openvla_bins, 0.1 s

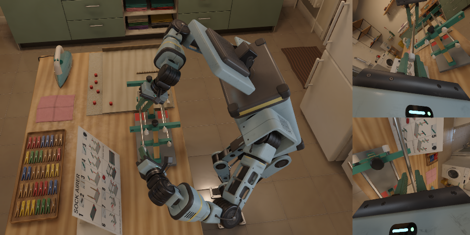R -148 -42 1396, -58 60 56, -80 -29 -52, 21. L -125 130 1263, -36 -59 72, 56 48 68, 17. Base. Camera 1384, 2 -65 -76

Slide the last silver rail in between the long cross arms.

131 114 135 128 128 128 48 130 142 117 128 128 128 0 128 128 128
